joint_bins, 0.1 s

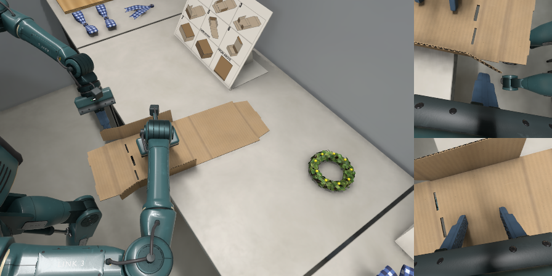R joints 71 29 -79 94 -97 69 -21, 477 -11 868, 5 43 -90, 99 -11 0, 60. L joints 95 60 -112 121 -77 49 -45, 372 140 875, -1 -51 -86, -99 11 -5, 0. Torso joints 357. Base. Camera 338 -531 1616, 31 51 -80, 86 -52 1

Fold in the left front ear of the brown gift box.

128 128 128 128 128 128 128 139 128 126 128 130 125 127 133 0 128 128 128 128
